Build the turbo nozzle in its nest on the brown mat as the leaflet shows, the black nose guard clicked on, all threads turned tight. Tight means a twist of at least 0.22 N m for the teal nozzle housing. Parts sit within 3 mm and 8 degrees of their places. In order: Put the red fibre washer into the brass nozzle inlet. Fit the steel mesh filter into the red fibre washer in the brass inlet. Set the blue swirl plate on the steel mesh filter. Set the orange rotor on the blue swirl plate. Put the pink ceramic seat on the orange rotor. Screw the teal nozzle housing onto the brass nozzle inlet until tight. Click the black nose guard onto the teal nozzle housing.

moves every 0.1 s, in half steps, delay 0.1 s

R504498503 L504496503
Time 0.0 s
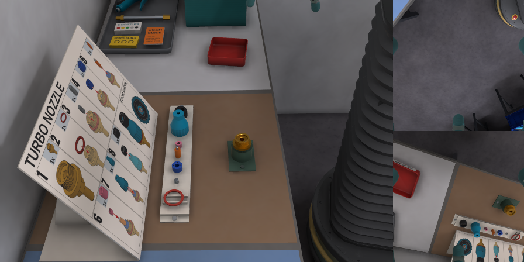C543 R546621487500600500478500402142t500418647i571541647m429541647e576570550 L587607348500600500522500598142t500582647i571459647m429459647e557564408

B502500494
B508501480
B516502462
R495500505 L495498505 B523502447
B526502440
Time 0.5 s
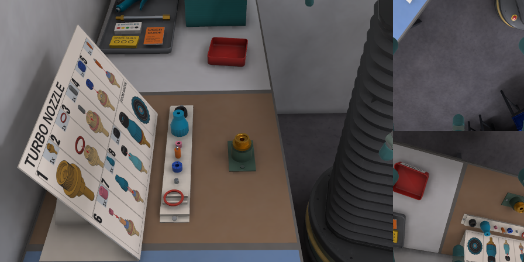C543 R542621498500600500468500405142t500418647i571541647m429541647e577570559 L569606356500600500531500595142t500582647i571459647m429459647e544564420

B525502441
B521502450
B514501466
B506500485
hold
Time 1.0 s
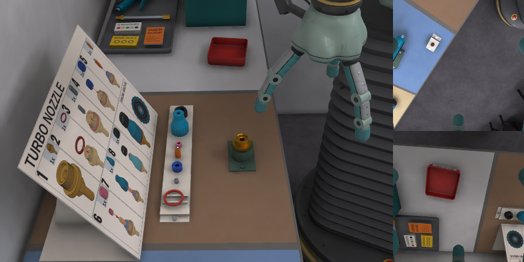C543 R535621519500600500454500411142t500418647i571541647m429541647e581569573 L540607374501600500546500589142t500582647i571459647m429459647e527563439

hold
hold
hold
hold
hold
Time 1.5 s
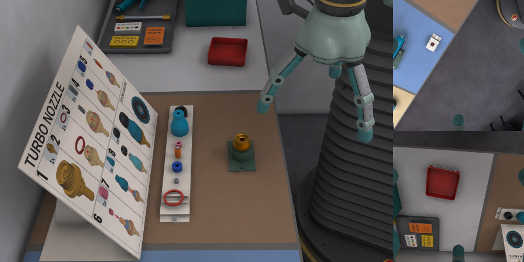C543 R536621518500600500454500411142t500418647i571541647m429541647e580570572 L541607373500600500545500589142t500582647i571459647m429459647e527564439

hold
hold
hold
hold
hold
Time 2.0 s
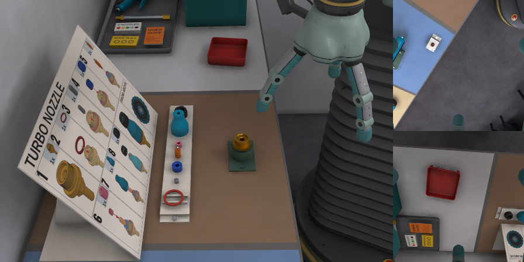C543 R536621518500600500454500411142t500418647i571541647m429541647e580570572 L541607373500600500545500589142t500582647i571459647m429459647e527564439

hold
hold
hold
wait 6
L493510505500504500500t500496500i496502500m504502500
L478526510500508500500t500488500i489506500m511506500
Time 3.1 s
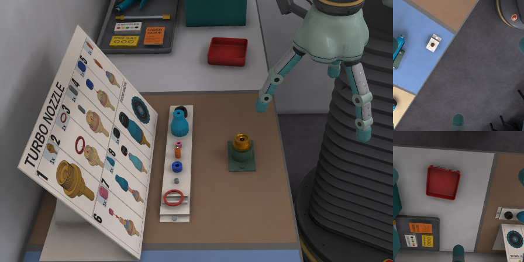C543 R536621518500600500454500411142t500418647i571541647m429541647e580570572 L541607373500600500545500589142t500582647i571459647m429459647e527564439

L456548517500514500500t500488500i490506500m510506500
L438566522500518500500t500490500i491506500m509506500
L425584527500522500500t500494500i491506500m509506500
L418594530500522502500t500495500i490505500m510505500
L414598531500522502500t500495500i490505500m510505500
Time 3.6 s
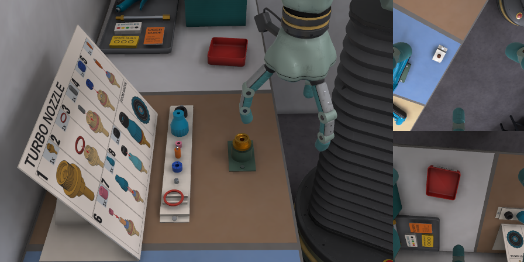C543 R536621518500600500454500411142t500418647i571541647m429541647e580570572 L529620377501600500556500583112t500566647i555469647m445469647e522579445

L411598532500522502500t500494500i490505500m510505500
L411600532500522502500t500492500i490506500m510506500
L411600532500522502500t500492500i490506499m510506499e494602527
L412600531502520502500t500491500i490506495m510506495
L414600531502520500500t500492499i490506490m510506490
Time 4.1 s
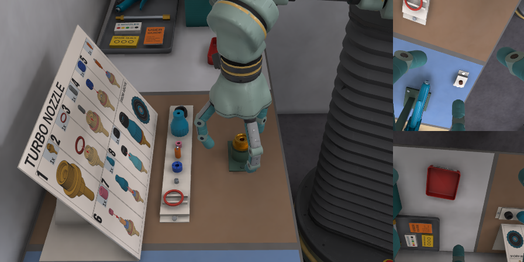C543 R536621518500600500454500411142t500418647i571541647m429541647e580570572 L510642384500600500568500573082t500555647i540477646m460477646e520600452

L414602531500520500500t500492500i494504493m506504493
L414602531500522502500t500489494i496502494m504502494
L416602531500522502500t500488491i497502495m503502495
L420598528500522502500t500489490
L434588523500518502500t500495494
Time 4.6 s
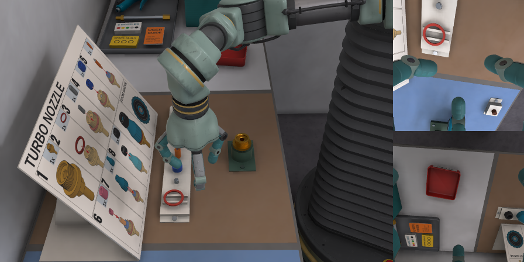C543 R536621518500600500454500411142t500418647i571541647m429541647e581570572 L490664391501600500579499561054t500538640i529483635m471483635e522622451

L449574518500514502500t500498497
L471556512502510502500t500499498
L489536506t500496501i494504497m506504497
L500518502500502502500t500501502i500499500m500499500
Lt500499499i499500500m501500500
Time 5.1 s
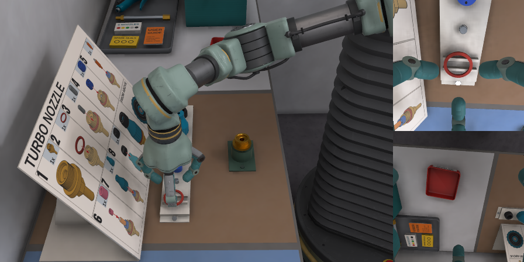C543 R536621518500600500454500411142t500418647i571541647m429541647e581570572 L482679394501600501584499554045t500532636i526485632m474485632e525632448

Lt500500498i503498502m497498502
Li502499501m498499501
hold
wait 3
L504492501
L506492501
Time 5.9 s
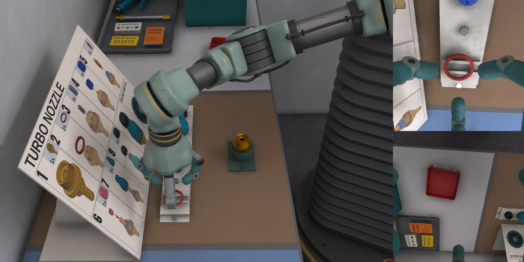C543 R536621518500600500454500411142t500418647i571541647m429541647e580570572 L482679394500600500584500554049t500532634i528483634m472483634e525632448

hold
hold
hold
L500508502
L500520502
L500530500
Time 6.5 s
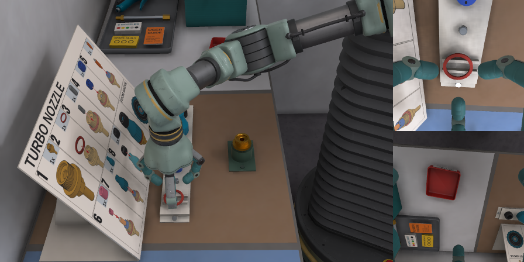C543 R536621518500600500454500411142t500418647i571541647m429541647e580570572 L482680394500600500584500554049t500532634i528483634m472483634e526633448

L502532500t500496499i497502499m503502499
L502528500i496503499m504503499
L504522501t500496499
L504512501i496503499m504503499
Li495503499m505503499
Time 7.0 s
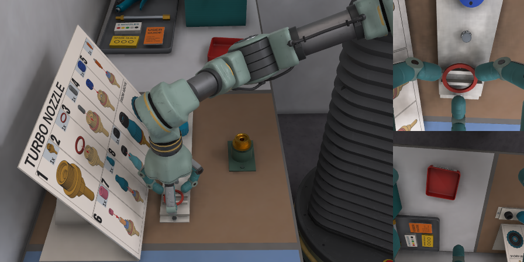C543 R536621518500600500454500411142t500418647i571541647m429541647e580570572 L482687394500600500584500554041t500528633i525486633m475486633e527638447

Lt500494500i499500500m505503500
Lt500495500m505502500
Lt500500499i497502499m502501499
Lt500499499i493504497m504503497
Lt500499498i493504496
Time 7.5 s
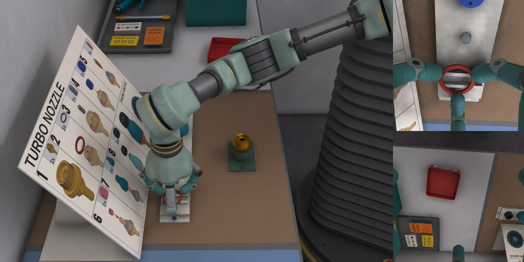C543 R536621518500600500454500411142t500418647i571541647m429541647e580570572 L482687394500600500584500554036t500526632i525486633m479487633e527638446

Lt500498499
Li494503497e495484505
L504498499e487462514
Le479442520
Le477434520
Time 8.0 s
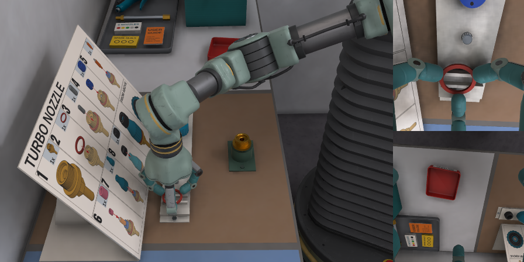C543 R536621518500600500454500411142t500418647i571541647m429541647e580569572 L481687394500600500584500554036t500526632i524486633m479488632e526633449

Le478430516
Le480430508
Le483426505
Le484428497
L504496501e489436496
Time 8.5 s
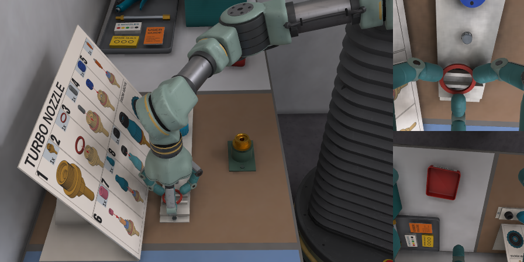C543 R536621518500600500454500411142t500418647i571541647m429541647e580570572 L481687394500600500584500554036t500526632i524486633m479488632e521617451

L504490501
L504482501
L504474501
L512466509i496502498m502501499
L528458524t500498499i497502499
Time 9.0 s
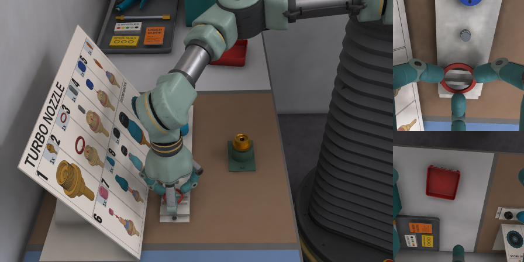C543 R536621518500600500454500411142t500418647i571541647m429541647e580570572 L482684394500600500584500555035t500527632i523487632m479488632e520609452

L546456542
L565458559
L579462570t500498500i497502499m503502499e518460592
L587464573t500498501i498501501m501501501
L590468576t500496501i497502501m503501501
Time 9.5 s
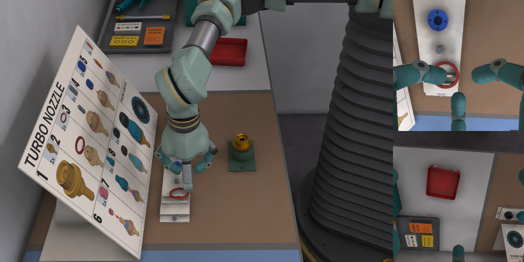C543 R536621518500600500454500411142t500418647i571541647m429541647e580569572 L493676404500600500584500554028t500524632i519489631m482490631e523601468

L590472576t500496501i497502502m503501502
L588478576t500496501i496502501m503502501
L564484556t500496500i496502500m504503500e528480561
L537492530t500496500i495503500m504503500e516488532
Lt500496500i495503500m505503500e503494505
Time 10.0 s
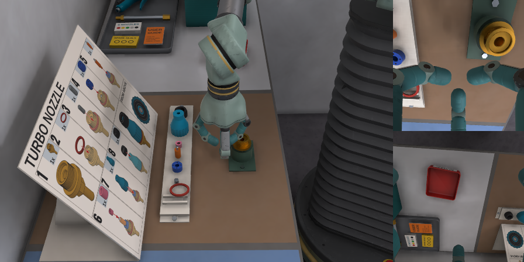C543 R536621518500600500454500411142t500418647i571541647m429541647e580570572 L510672418499600500584501555017t500518633i514492633m486492633e530595484

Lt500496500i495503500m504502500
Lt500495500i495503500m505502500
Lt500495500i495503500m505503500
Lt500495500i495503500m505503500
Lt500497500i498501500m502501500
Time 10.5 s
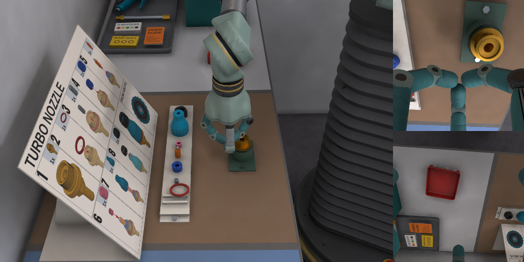C543 R536621518500600500454500411142t500418647i571541647m429541647e580569572 L511672419500600500584500554002t500511633i507496633m493496633e530595484

L497496495t500509500i510494499m490494499
L486498489t500518501i517490499m483490499
L470500475t500522501i520488500m480488501
L454502464t500514500
L438504452
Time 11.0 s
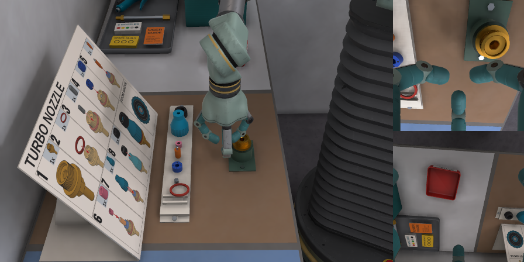C543 R536621518500600500454500411142t500418647i571541647m429541647e580569572 L507672416500600500584500554040t500529634i524487633m476486634e528596480

L426508444t500502500
L419510440e472526419
L419514440e475528415
L430518446
L445524458
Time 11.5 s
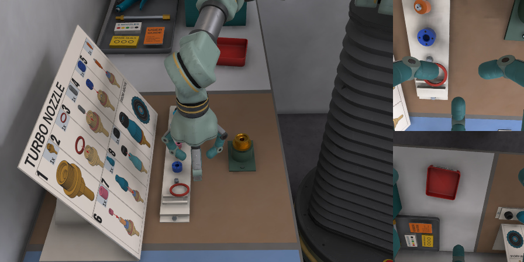C543 R536621518500600500454500411142t500418647i571541647m429541647e580569572 L491675405501600500584499554050t500533634i528484634m472483634e522601464

L465526472
L482526486
L495520497
L502510500
hold
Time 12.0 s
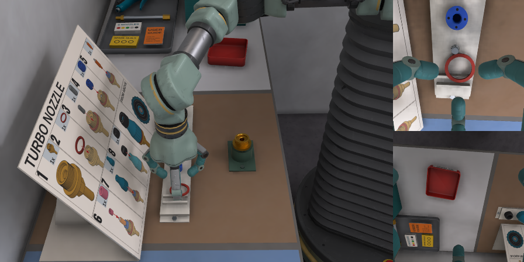C543 R536621518500600500454500411142t500418647i571541647m429541647e580569572 L484681400501600500584499554050t500533634i528484634m472483634e521606458

hold
L504498501498500502500
L503506505487500501500
L505514507475500501500
L505522507467500499500
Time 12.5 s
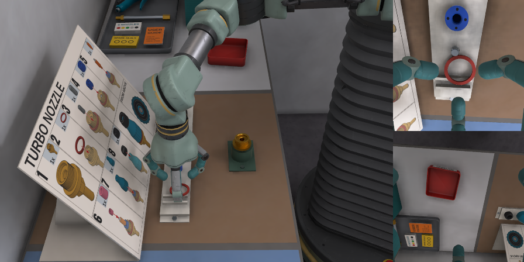C543 R536621518500600500454500411142t500418647i571541647m429541647e580569572 L484683400500600494584503554050t500533634i528484634m472483634e522609462

L503526505465500499500
L504524501476500499500
L503518496
L503510496496500501500
hold
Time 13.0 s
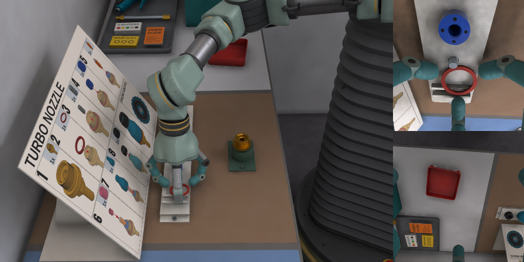C543 R536621518500600500454500411142t500418647i571541647m429541647e580569572 L485687400500598479584511553049t500533633i528484633m472483634e525618469

hold
Lt500496500i496502500m503502499
Lt500495500m504502499
hold
Lt500499500i495503500m504503499
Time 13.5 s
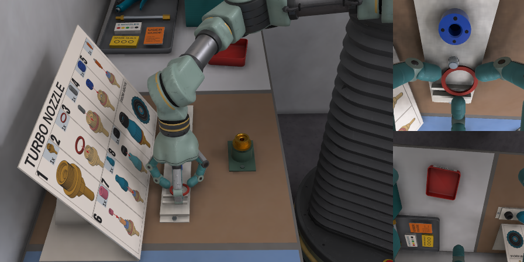C543 R536621518500600500454500411142t500418647i571541647m429541647e580569572 L484687400500598478584512553041t500528633i525485633m475485633e525619469

Lt500493500m505503499
Lt500494500i496503500
Lt500499500i499501499m502501499
Lt500499498i495503497m504503497
Lt500498498m505504497
hold
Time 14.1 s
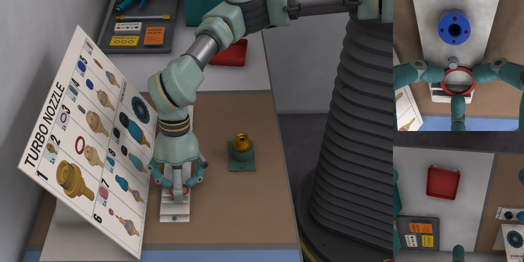C543 R536621518500600500454500411142t500418647i571541647m429541647e580569572 L484688400500598478584512553036t500526632i522487632m477487632e525619469

Lm504502498
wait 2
Le497492495
Le495476497
Le491470492
L504498501e491468492
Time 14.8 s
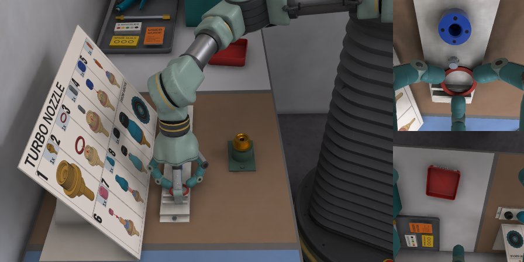C543 R536621518500600500454500411142t500418647i571541647m429541647e580569572 L484688400500598478584512553035t500526632i521487632m477487632e525615469

L504492501
L504484501t500498499i497502499m503502499
L504476501
L509466506502500500500i498502499
L526458520504500501500
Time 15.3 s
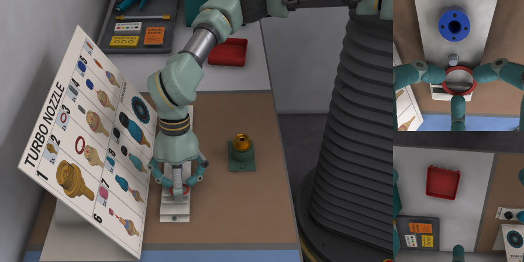C543 R536621518500600500454500411142t500418647i571541647m429541647e580569572 L485686400500598478584512553035t500526632i521487632m478486632e524610469

L549452539508500500500
Re498504498 L574450558512500501500e515438556
L589452572516500499500m502503499
L598458578516500499500t500497499i497502499m503503499
L600464580518500500500i497502498
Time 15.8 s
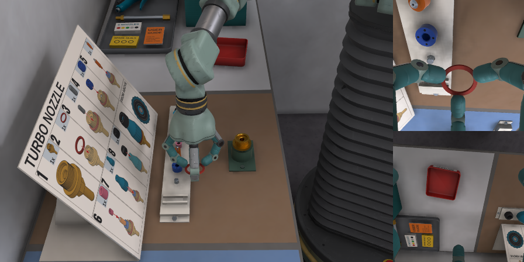C543 R536621518500600500454500411142t500418647i571541647m429541647e580570572 L497676410499599486584508554035t500527632i521488632m478487632e528598480

L600472578518500500500e531444556
L593480573516500499500t500496498e531450549
L581492564515500499500e525460536
L562504548511500498500e516470520
L537516528e505484503
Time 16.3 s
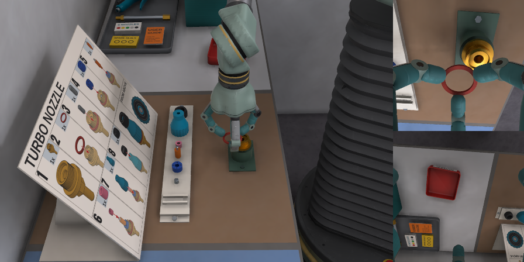C543 R536621518500600500454500411142t500418647i571541647m429541647e580570572 L516672425499600497584502554035t500527632i521488632m478487632e534587490

L518520512504500499500e498496498
L505514503e495504493
hold
hold
hold
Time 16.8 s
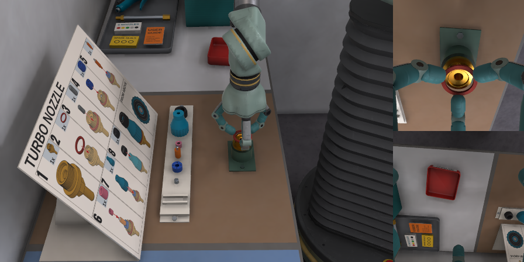C543 R536621518500600500454500411142t500418647i571541647m429541647e580569572 L519676427500600500584500555035t500527632i521488632m478487632e533586489

L502498500m503504499
L500500500
L500502498
L502504500
hold
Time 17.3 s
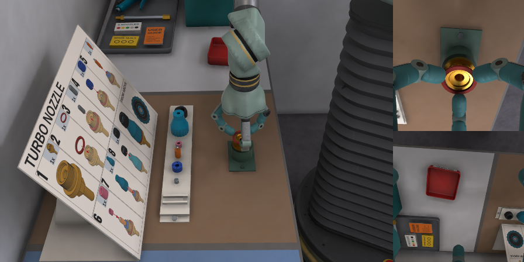C543 R536621518500600500454500411142t500418647i571541647m429541647e580570572 L519676427500600500584500555035t500526632i521488632m477488633e533587489

L504502501
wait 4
L502496500
L502498500
L502500500
L502504500i497502499m504502497
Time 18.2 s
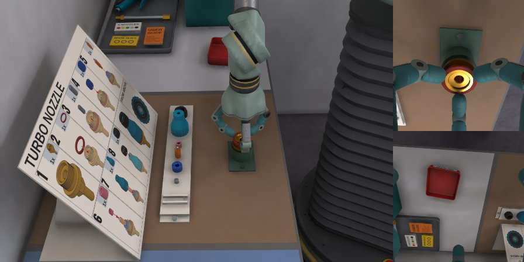C543 R536621518500600500454500411142t500418647i571541647m429541647e580570572 L519677427500600500584500555035t500526632i521488632m477488633e533588489

L502508500
L502508500
L502506500
hold
L504500501
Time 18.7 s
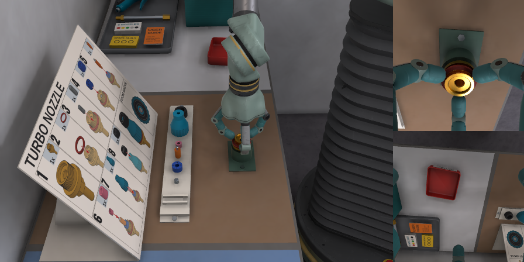C543 R536621518500600500454500411142t500418647i571541647m429541647e580570572 L519679427500600500584500555035t500526632i521488633m477487633e533589489

hold
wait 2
Lt500498499i497501499m503502499
Lt500499500i499500500m501501500
Lt500501500i501500500m499500500
Lt500503500i502499500m498499500
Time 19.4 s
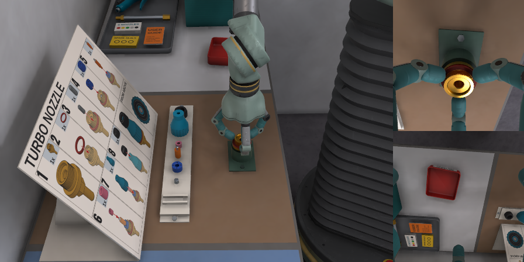C543 R536621518500600500454500411142t500418647i571541647m429541647e580570572 L519679427500600500584500555035t500526632i521487633m477487633e533590489

Lt500504500i504498500m497498500
Lt500505501i506496501m495497501
Lm496497500
Li503498500
L502494500m499499500
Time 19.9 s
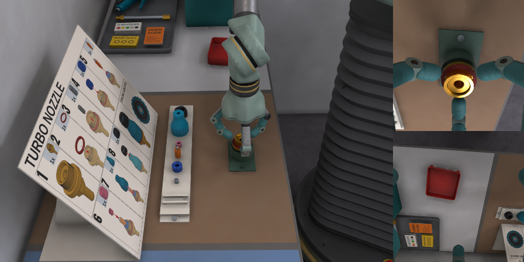C543 R536621518500600500454500411142t500418647i571541647m429541647e580570572 L519679427500600500584500555047t500532633i527484633m472484633e533590489

L502486500
L500472500t500496500i497502500m504502500
L486456491500496500500t500489500i490506500m511506500
L466446478500490500500
L435456460500482500500i490506499m510506499e480480457
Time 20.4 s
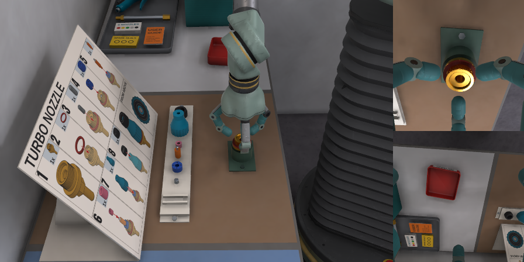C543 R536621518500600500454500411142t500418647i571541647m429541647e580570572 L518675426500600500583500555035t500525633i522487633m478487633e533586488

L411472447500478500500t500496499i495503499m505503499e470502440
L395492437500476500500i496502500m504502500e462524427
L391508434500476500500t500497500i498501500e461544422
L393524435500474502500t500497500m501501500e462558416
L400534440498476502500t500499499i497502498m503502498e468568420
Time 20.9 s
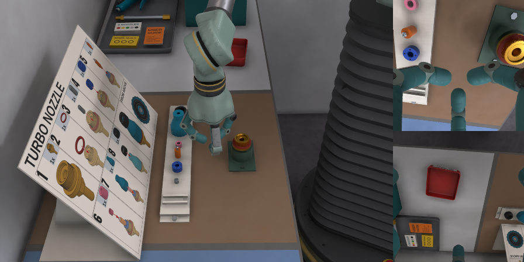C543 R536621518500600500454500411142t500418647i571541647m429541647e580570572 L497672415501600500573499568019t500519633i515491633m486491633e525590472

L420544453500478502500t500499500i500501500m500500499
L444546466500482502500
L469544481i501499501m499499501
L487534493t500499500
L498518500
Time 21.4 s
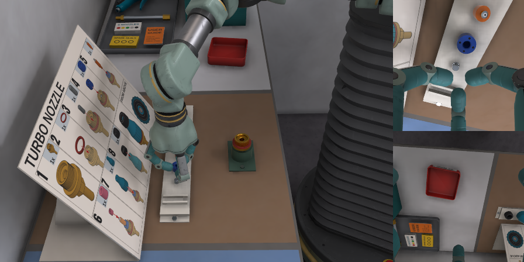C543 R536621518500600500454500411142t500418647i571541647m429541647e580569572 L483681406501600500563500577017t500517633i514492633m486492632e521601461

hold
hold
L504498501
hold
hold
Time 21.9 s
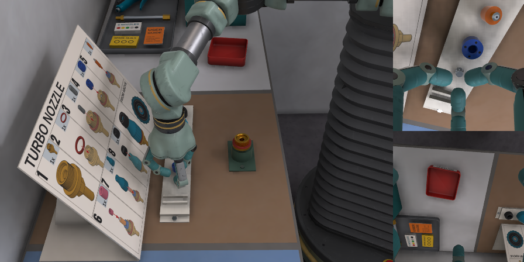C543 R536621518500600500454500411142t500418647i571541647m429541647e580569572 L483683406500600500563500578017t500516632i514492633m486491633e521603461

hold
L504504501
L504512499
L504520499
L502522498t500496500i496502500m504502500
L502518500t500495500i496503500m504503500
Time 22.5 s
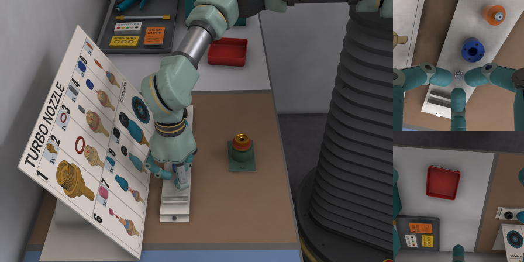C543 R536621518500600500454500411142t500418647i571541647m429541647e580569572 L483687406500600500563500578015t500515632i514492633m487492633e521605461

L502514500t500495500i496503500m504503500
Lt500496500i495503500m505503500
Lt500496500m505503500
Lt500500499i498501499m502501499
Lt500498497i496502496m503502496
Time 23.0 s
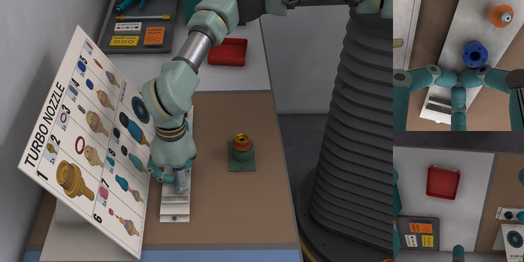C543 R536621518500600500454500411142t500418647i571541647m429541647e580569572 L483688406500600500563500578006t500511633i510495634m491495634e521607461

hold
Li497501498m503502498
hold
hold
L504484503
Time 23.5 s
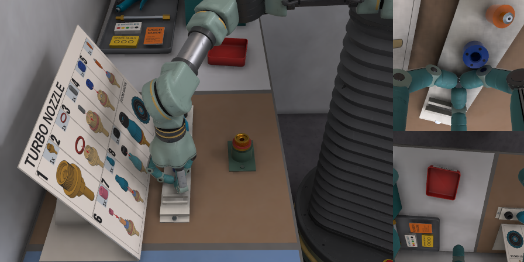C543 R536621518500600500454500411142t500418647i571541647m429541647e580569572 L483689406500600500563500578005t500511632i509495632m491495632e521607461

L505470503
L522454513
L542446525e505450542
L569444541
L587444551
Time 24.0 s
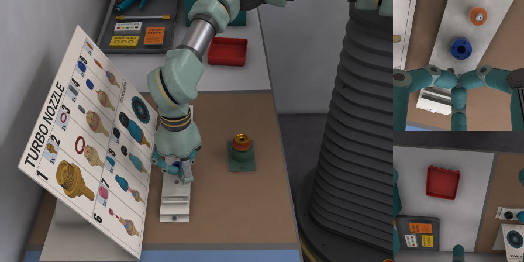C543 R536621518500600500454500411142t500418647i571541647m429541647e580570572 L488681409500600500563500578005t500511632i509495632m490495632e523599467

L600448558
L606454561
L608460561e537454575
L604468561t500498500i498503498e540456572
L589480551e536472563
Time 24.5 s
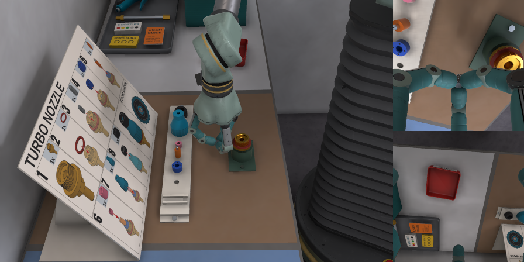C543 R536621518500600500454500411142t500418647i571541647m429541647e580570572 L510672422499600500563501578005t500511632i509495632m491495632e530587484

L573494542e529492549
L546508526
L524518513
L507516504
hold
